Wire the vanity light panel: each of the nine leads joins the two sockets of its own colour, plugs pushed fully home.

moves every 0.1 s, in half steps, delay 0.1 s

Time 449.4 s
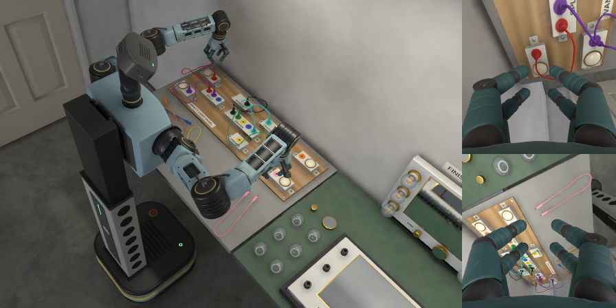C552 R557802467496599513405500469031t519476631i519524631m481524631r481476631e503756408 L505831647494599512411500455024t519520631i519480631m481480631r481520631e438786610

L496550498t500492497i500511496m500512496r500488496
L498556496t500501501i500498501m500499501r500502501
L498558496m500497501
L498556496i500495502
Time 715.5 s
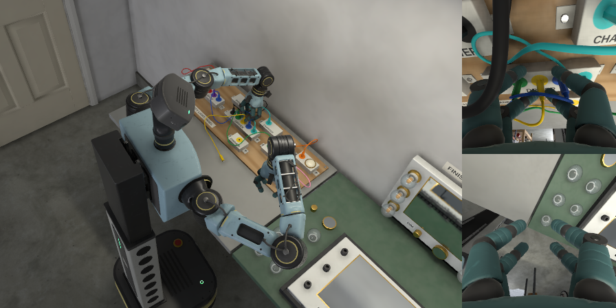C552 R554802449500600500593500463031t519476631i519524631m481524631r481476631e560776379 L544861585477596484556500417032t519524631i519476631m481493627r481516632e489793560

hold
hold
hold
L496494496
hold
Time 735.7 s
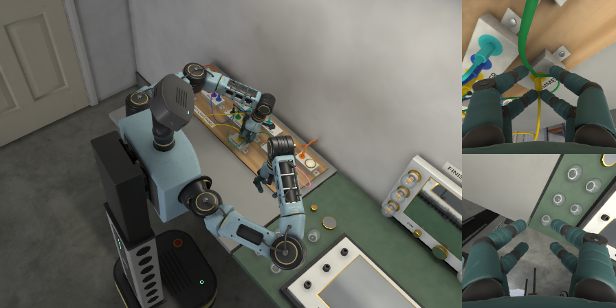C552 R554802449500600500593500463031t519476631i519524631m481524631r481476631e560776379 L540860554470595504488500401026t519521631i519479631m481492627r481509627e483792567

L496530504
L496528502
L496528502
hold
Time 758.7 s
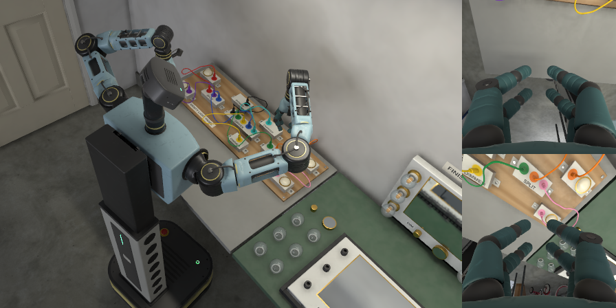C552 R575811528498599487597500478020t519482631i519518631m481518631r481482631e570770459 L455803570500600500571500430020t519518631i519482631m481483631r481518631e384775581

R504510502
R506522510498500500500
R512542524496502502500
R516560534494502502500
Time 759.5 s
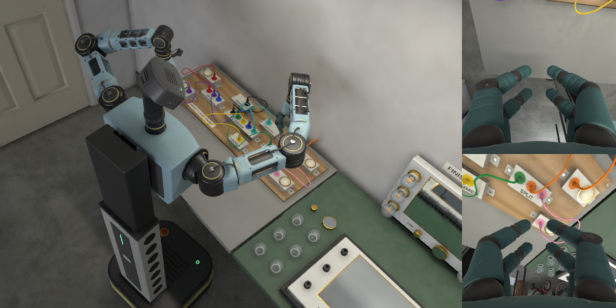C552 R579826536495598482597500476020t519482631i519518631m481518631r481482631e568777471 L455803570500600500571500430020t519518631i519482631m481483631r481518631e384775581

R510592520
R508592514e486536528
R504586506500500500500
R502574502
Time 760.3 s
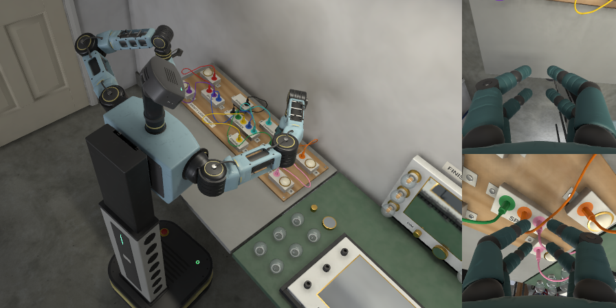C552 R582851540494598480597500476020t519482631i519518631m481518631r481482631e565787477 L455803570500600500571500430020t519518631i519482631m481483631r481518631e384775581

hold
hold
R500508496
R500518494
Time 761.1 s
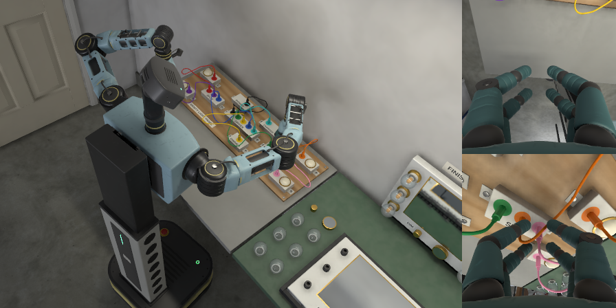C552 R582856539495598480597500476020t519482631i519518631m481518631r481482631e565789477 L455803570500600500571500430020t519518631i519482631m481483631r481518631e384775581

R498514498
hold
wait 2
Rm500492500r500508500
Rm500483493r500517493
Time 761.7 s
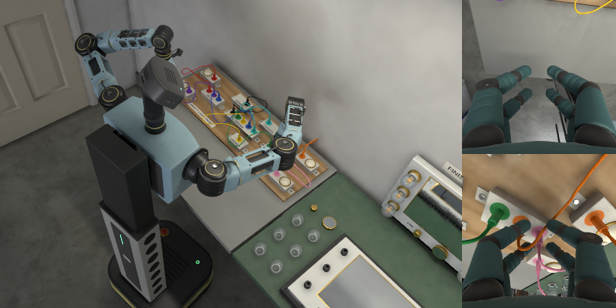C552 R582859539495598480597500476020t519482631i519518631m481518631r481482631e565791477 L455803570500600500571500430020t519518631i519482631m481483631r481518631e384775581

Rm500482493r500518493
Rm500485493r500515493
Rm500483491r500517491
hold
hold
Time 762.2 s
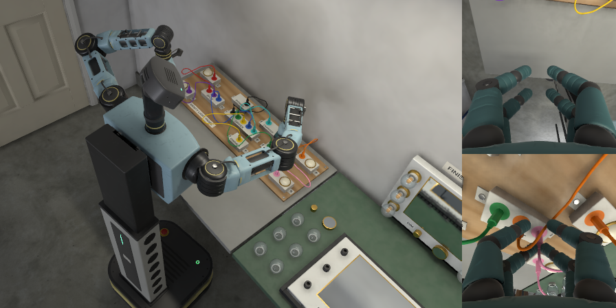C552 R582859539495598480597500476020t519482631i519518631m481509629r481491629e565791477 L455803570500600500571500430020t519518631i519482631m481483631r481518631e384775581

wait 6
R500498498
R500502498
R500506498
R500512498
R500518498
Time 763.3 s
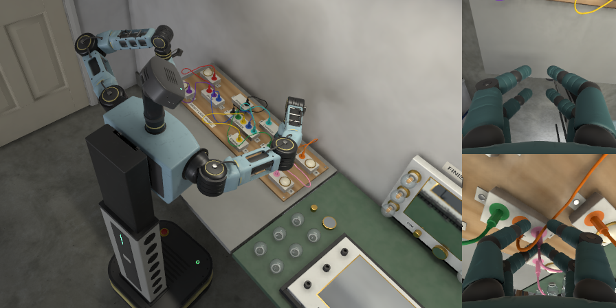C552 R582859539495598480597500476020t519482631i519518631m481509629r481491629e565791477 L455803570500600500571500430020t519518631i519482631m481483631r481518631e384775581

R500522496
R500524496
R500526496
R502528496
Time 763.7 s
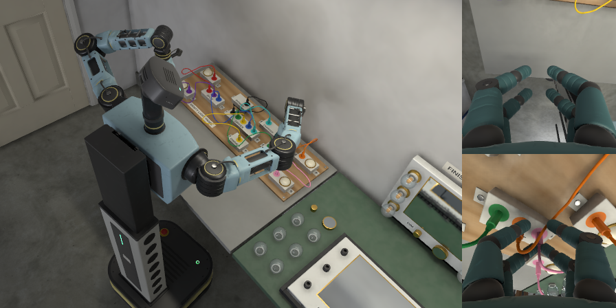C552 R582860539495598480597500476020t519482631i519518631m481509628r481492628e564792478 L455803570500600500571500430020t519518631i519482631m481483631r481518631e384775581

R502528498
hold
hold
hold
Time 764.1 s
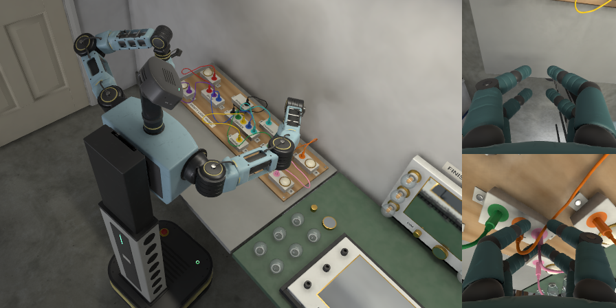C552 R581861539495598479597500476020t519482631i519518631m481509627r481492627e563792479 L454803570500600500571500430020t519518631i519482631m481483631r481518631e384775581

R502514496t500498500i500503500m500514505r500485505
R502502496502500500500m500516505r500483505
R502496496m500518505r500481505
R500488496i500503501m500512503r500488503
R498476494500500500500m500501500r500499500
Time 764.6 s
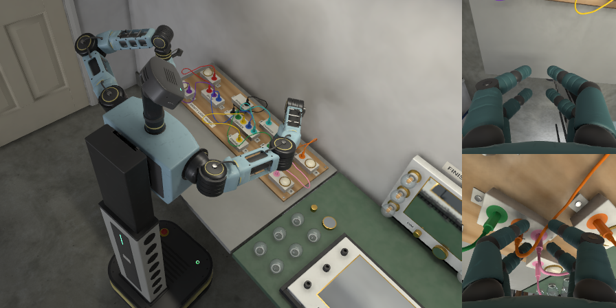C552 R582861539494598479597500476024t519480631i519520631m481523632r481477632e564792477 L456803571500600500571500430020t519518631i519482631m481483631r481518631e384775581

R496470496i500501500m500496499r500504499
R498462498i500499500m500495499r500505499
R500458500e500476500
R502460500
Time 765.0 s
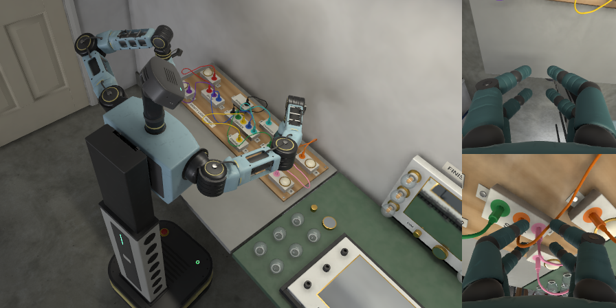C552 R582856538495598479597500476026t519480631i519522631m481522631r481478631e565790477 L455803570500600500571500430020t519518631i519482631m481483631r481518631e384775581

R500466498
R500478498
hold
R500496498
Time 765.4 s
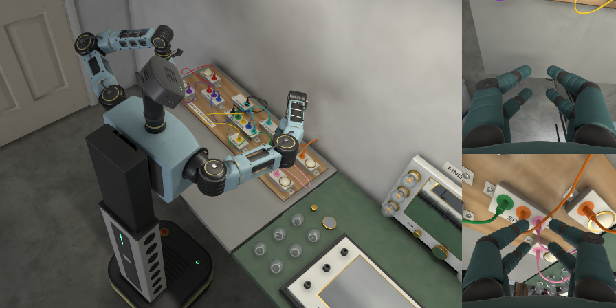C552 R582850539495598479597500476024t519480631i519521631m481521631r481479631e565787477 L455803570500600500571500430020t519518631i519482631m481483631r481518631e384774581

hold
hold
R498486496 L508502504t500501500i500498500m500498500r500501500
R498472496 L520506514
R496446492502500500500 L540514530500502500500
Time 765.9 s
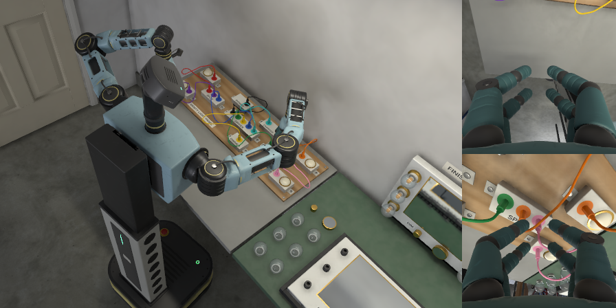C552 R582850539494598479597500476024t519480631i519520631m481521631r481479631e565787477 L455803570500600500571500430020t519518631i519482631m481482631r481518631e384774581

R490426484504500498500 L556520543500504500500r500501500
R480412468506498498500 L573526555502506500500
R467410452506498498500 L581528561502506500500
R455416437508498500500e527462422 L585530565502506498500
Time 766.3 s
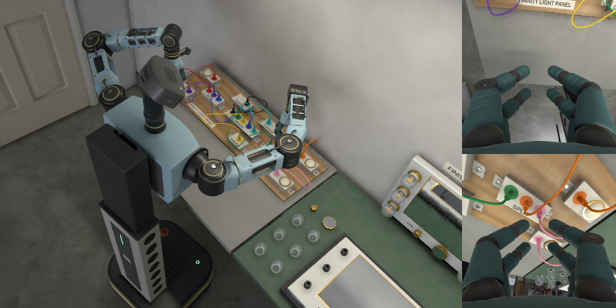C552 R580839537496598481597500476024t519480631i519520631m481521631r481479631e568782472 L464806578500600499570500428022t519519631i519480631m481481631r481519631e392774584

R447424427508498500500 L587530567502506498500
R441432421508496500500 L585532567e578500515
R437438419508496500500 L587530567502506498500
R435442417508496500500 L585532567
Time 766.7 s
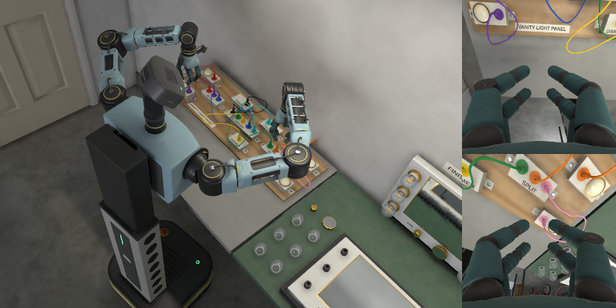C552 R571824524498599487598499478024t519480631i519520631m481521631r481479631e573775453 L481812591499600499567500426023t519519631i519480631m481481631r481519631e408775589

R435446415508498500500 L585534567502506498500
R435446415508498500500 L585536567504506498500
R435446415508496500500 L583538567504508498500
R437448417508496500500 L581546565
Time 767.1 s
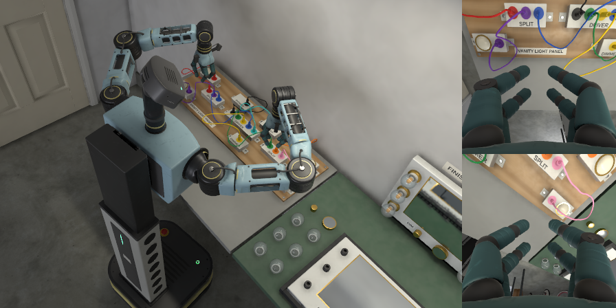C552 R562816512499600493598499480024t519480631i519520631m481521631r481479631e573774441 L494817601499600499565499424023t519519631i519480631m481481631r481519631e420776589

R439450421508496500500 L577554561502508500500
R445456431506498502500 L567568555502508500500
R453464443506498502500 L555582545502508500500
R468474458 L538594534502506500500e564532479
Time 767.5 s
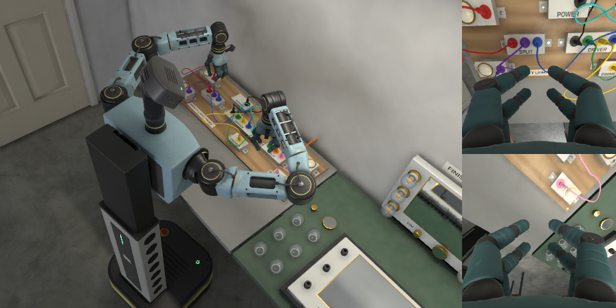C552 R551806497500600499598499482024t519480631i519520631m481521631r481479631e571773427 L509828613498600498561500421023t519519631i519480631m481481631r481519631e440781585

R478482474 L524598524
R486490486 L514588514
L506576506502502498500
R496498498500500500500 L500554502
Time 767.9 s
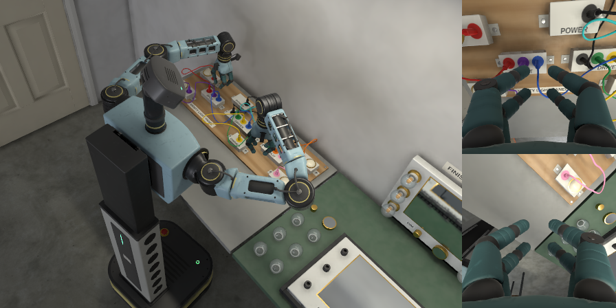C552 R547803493500600500598500483024t519480631i519520631m481521631r481479631e570773424 L513844617498600498560500420023t519519631i519480631m481481631r481519631e446787583

L498534500
L496516498
hold
hold
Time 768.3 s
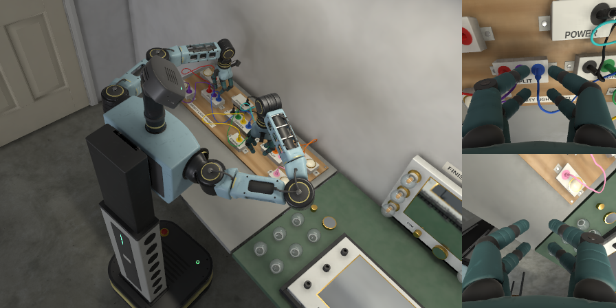C552 R547803493500600500598500483024t519480631i519520631m481521631r481479631e570773424 L513850617498600499559500419023t519519631i519480631m481481631r481519631e446789583

L498500500
hold
hold
hold
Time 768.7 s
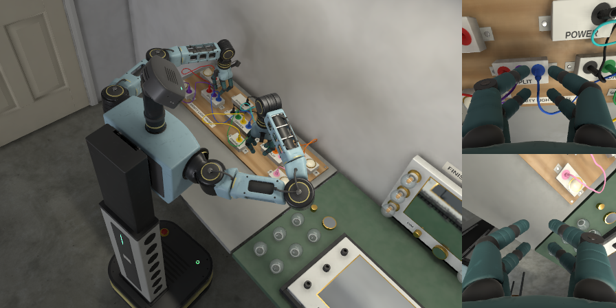C552 R547803493500600500598500483024t519480631i519520631m481521631r481479631e570773424 L514851617498600499559500419023t519519631i519480631m481481631r481519631e446789582

hold
R496500500 L496498498
hold
L496498500
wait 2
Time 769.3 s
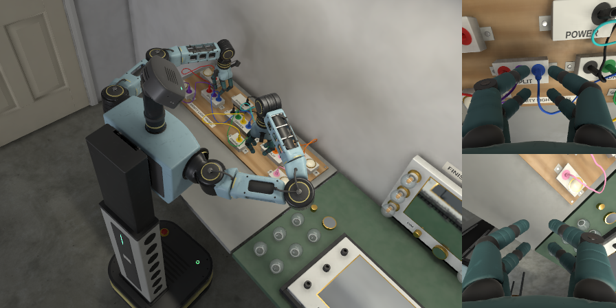C552 R547803493500600500598500483024t519480631i519520631m481521631r481479631e570773424 L513850617498600499559500419023t519519631i519480631m481481631r481519631e446789583

hold
L500508500
L502518502
L504530504
L504534504
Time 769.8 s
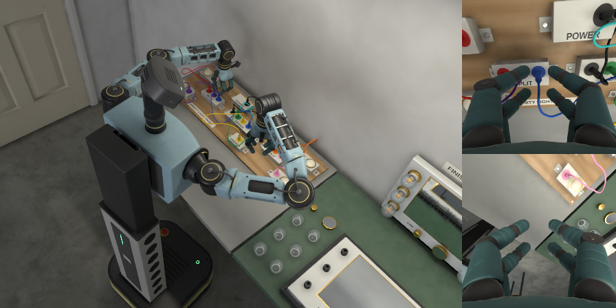C552 R547803493500600500598500483024t519480631i519520631m481521631r481479631e570773424 L514852618498600499559500419023t519519631i519480631m481481631r481519631e447789582

L504530502
L500524500
L498514498
hold
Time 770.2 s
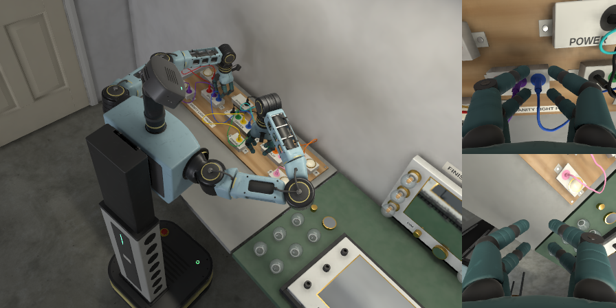C552 R547804493500600500598500483024t519480631i519520631m481521631r481479631e570773424 L515858618498600499559500419023t519519631i519480631m481481631r481519631e450792580

hold
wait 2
Lm500508500r500492500
Lm500517494r500483494
Lm500517493r500482493
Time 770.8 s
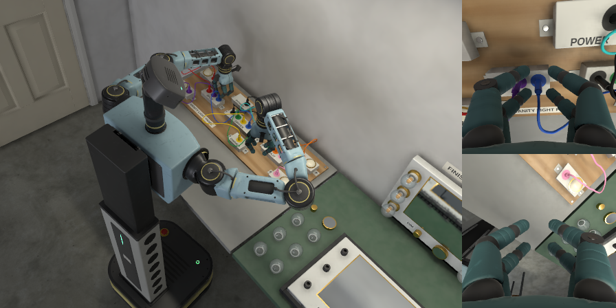C552 R547804493500600500598500483024t519480631i519520631m481521631r481479631e570773424 L515858618498600499559500419023t519519631i519480631m481484631r481516631e450792580

Lm500517492r500483492
Lm500517491r500484491
Lr500484491
Lr500484491
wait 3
L498498498
L500502498
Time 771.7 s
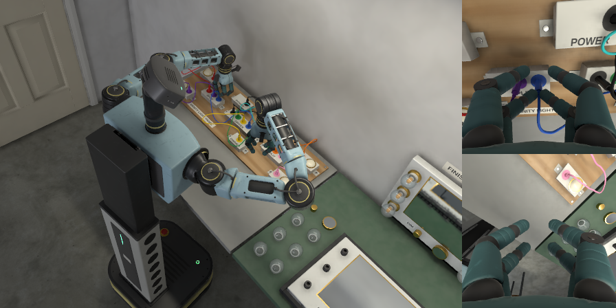C552 R547803493500600500598500483024t519480631i519520631m481521631r481479631e570773424 L515858619498600499559500419023t519519631i519480631m481491628r481508628e450792580

L500506498
L498512498
L498518498
L498522498
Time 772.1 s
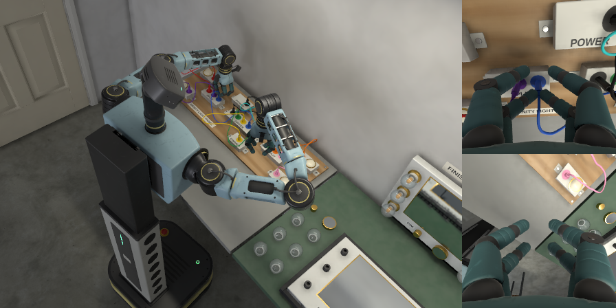C552 R547803493500600500598500483024t519480631i519520631m481521631r481479631e570773424 L515859618498600499559500419023t519519631i519480631m481491628r481509628e451793580

L498526500
R498500502 L498526500
L498528500
L498528500
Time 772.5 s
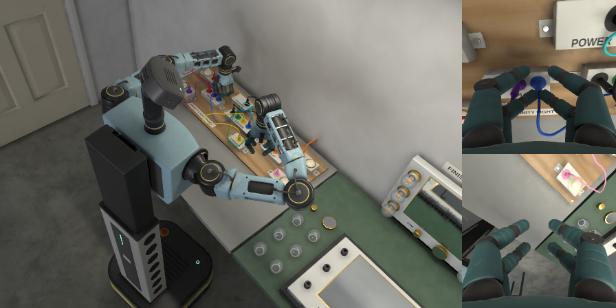C552 R547803493500600500598500483024t519480631i519520631m481521631r481479631e570773425 L515860618498600499559500419023t519519631i519480631m481491627r481508627e452793578

hold
hold
L498514498t500503500i500498500m500494503r500507503
L498502498m500483506r500519506
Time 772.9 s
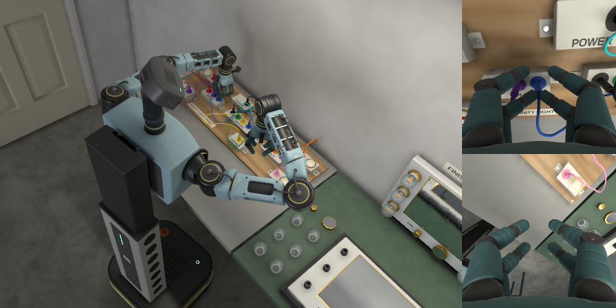C552 R547804493500600500598500483024t519480631i519520631m481521631r481479631e571773425 L515860618498600499559500419023t519519631i519480631m481491626r481508626e453794578

L498498498500500500500m500481506r500521506
L498492498m500480506r500519505
L496476498m500487503r500504501
L494464496r500497499
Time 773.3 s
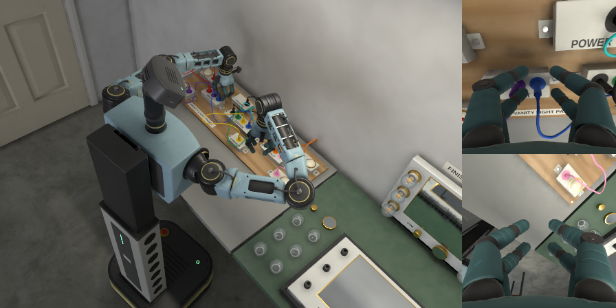C552 R547804493500600500598500483024t519480631i519520631m481521631r481479631e570773425 L515860618497600499559501419027t519522631i519479631m481475632r481527632e452793579

L494442496502500498500
L492422496m500498500r500496499e482458516
Re500498502 L482404490m500505498
L470398478m500508498
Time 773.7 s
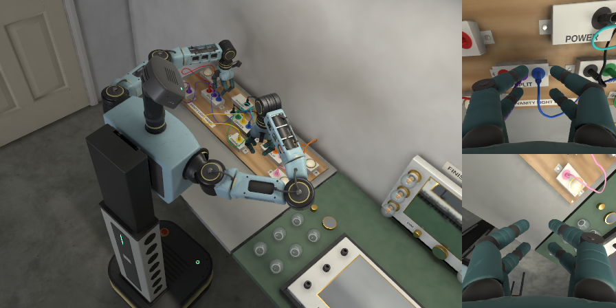C552 R547804493500600500598500483024t519480631i519520631m481521631r481479631e570773424 L515849618498600500559501419027t519522631i519478631m481469633r481523631e449789581

L454400467m500508498
L440408459
L429418451
L421430447498500500500m500502500
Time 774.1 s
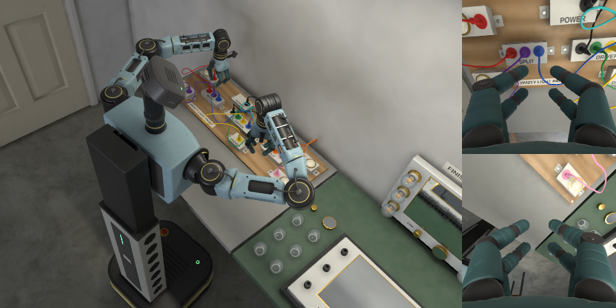C552 R547804493500600500598500483024t519480631i519520631m481521631r481479631e570773424 L507833613499600500559501419027t519522631i519478631m481477631r481523631e437781586

L415440443
L411446439498500500500
L409448437
L409450437
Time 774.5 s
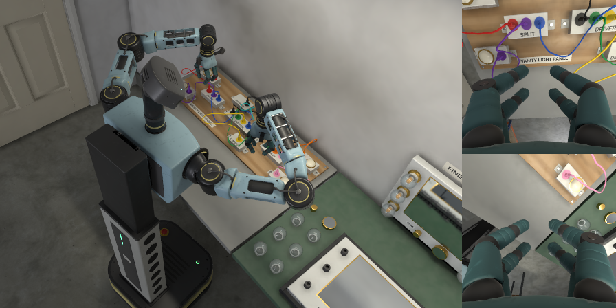C552 R547804493500600500598500483024t519480631i519520631m481521631r481479631e570773424 L493822603499600501559501419027t519522631i519478631m481478631r481522631e420778589

L409452437
L411452437498500500500
L411452437e424488485
L411454437e426488481
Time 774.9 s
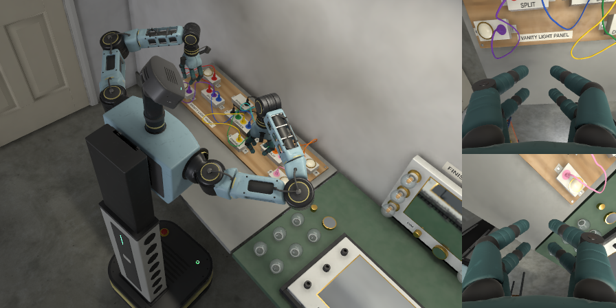C552 R547804493500600500598500483024t519480631i519520631m481521631r481479631e570773424 L476813591500600501559501419027t519522631i519478631m481478631r481522631e401776588

L411454439e428486477
L415456441e434496477
L427462449e446498479
L442468457
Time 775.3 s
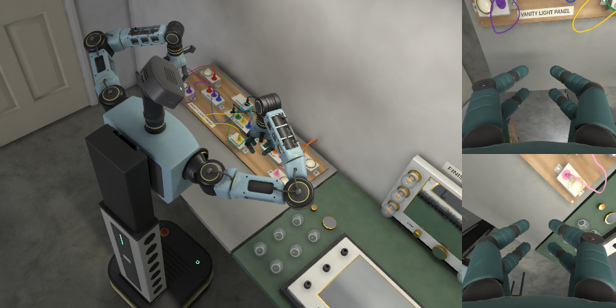C552 R547803493500600500598500483024t519480631i519520631m481521631r481479631e570773424 L463806582501600501559500419027t519522631i519478631m481478631r481522631e391775584

L458478470
L472484480
L486492488
hold
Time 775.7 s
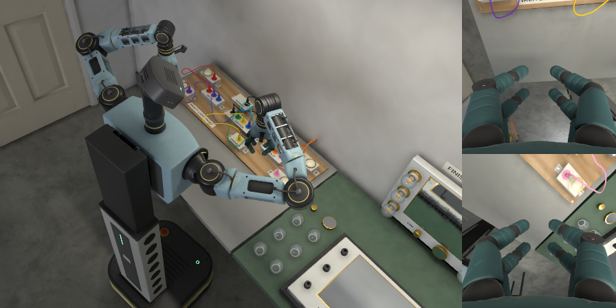C552 R547803493500600500598500483024t519480631i519520631m481521631r481479631e570773424 L456802577500600500559500419027t519522631i519478631m481478631r481522631e385775582

L498498498500500500500
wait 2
R498502510t500501500i500498500m500499500r500501500
R500506524500502500500t500504499i500493498m500493498r500507498
R501514550500504500500t500501500i500499500m500499500r500501500 L498500498
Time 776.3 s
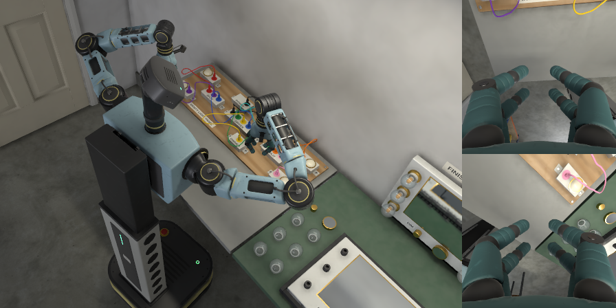C552 R547804494500600500598500483024t519480631i519520631m481521631r481479631e571773425 L456802577500600500559500419027t519522631i519478631m481478631r481522631e385775581

R503522574500506500500t500505499i500493498m500493498r500508498
R503528594500508500500t500499501i500502501m500501501r500499501
R505532604502508500500e507494592
R505532608502508498500i500503501e501494598
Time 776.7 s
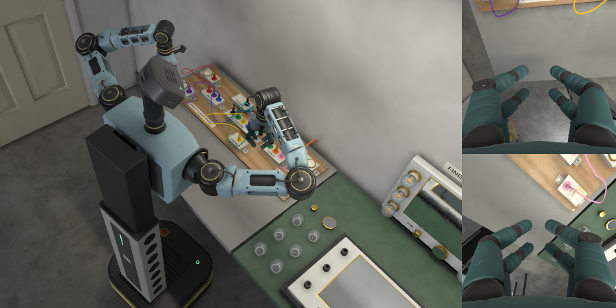C552 R548807507499600499598500479017t519483631i519516630m481516630r481484630e573772440 L456802577500600500559500419027t519522631i519478631m481478631r481522631e385775581

R505532610502508498500t500499500e495496600
R503532612502508498500e489498602
R505534612502510500500r500499500
R505534612504510500500
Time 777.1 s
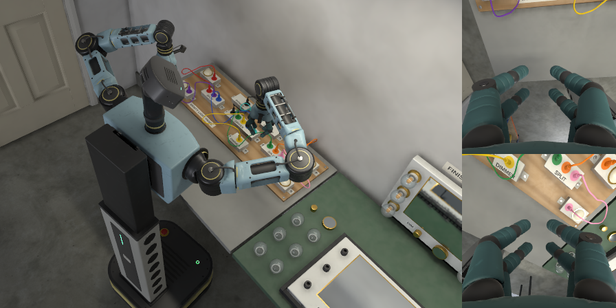C552 R549812524500600499597500475020t519481631i519518631m481518631r481482631e572771453 L456802577500600500559500419027t519522631i519478631m481478631r481522631e385775581

R505536610504510498500
R505538610504510498500
R507540608504510498500
R507546606504510498500
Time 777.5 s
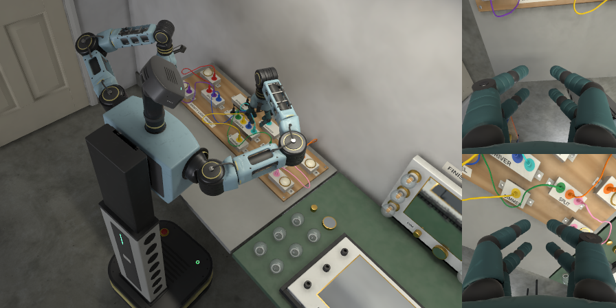C552 R550819546499600499595500468020t519481631i519518631m481518631r481481631e566773474 L456802577500600500559500419027t519522631i519478631m481478631r481522631e385775581

R509552602504512498500
R509564594504514498500
R509574582504514498500
R509586562504512498500e453538555
